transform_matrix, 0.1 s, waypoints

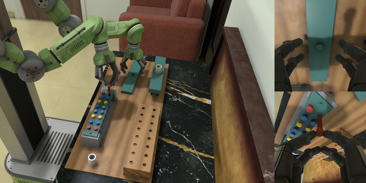R 425 -4 872, 27 -32 -91, 77 64 0, 11, tips 18 -14 146, 18 13 146, -18 8 144, -18 -6 144. L 486 235 769, 1 0 -100, 100 -4 1, 71, tips 18 43 146, 18 -43 146, -18 -43 146, -18 43 146. Base. Camera 668 -792 1597, -11 72 -69, 98 18 4
right matrix: -0.582 0.766 0.273 0.425 0.696 0.642 -0.322 -0.004 -0.422 0.002 -0.907 0.872; gripper: 0.011; thumb: 0.018 -0.014 0.146; index: 0.018 0.013 0.146; middle: -0.018 0.008 0.144; ring: -0.018 -0.006 0.144
left matrix: 0.042 0.999 0.007 0.486 0.999 -0.042 0.000 0.235 0.000 0.007 -1.000 0.769; gripper: 0.071; thumb: 0.018 0.043 0.146; index: 0.018 -0.043 0.146; middle: -0.018 -0.043 0.146; ring: -0.018 0.043 0.146
base: 0.000 0.000 0.000

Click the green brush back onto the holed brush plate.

right matrix: -0.582 0.766 0.272 0.424 0.695 0.642 -0.322 -0.003 -0.422 0.002 -0.907 0.860; gripper: 0.000; thumb: 0.018 -0.008 0.144; index: 0.018 0.002 0.142; middle: -0.018 0.006 0.143; ring: -0.018 -0.004 0.143
left matrix: 0.042 0.999 0.007 0.484 0.999 -0.042 0.000 0.235 0.000 0.007 -1.000 0.751; gripper: 0.072; thumb: 0.018 0.044 0.146; middle: -0.018 -0.044 0.146; ring: -0.018 0.044 0.146
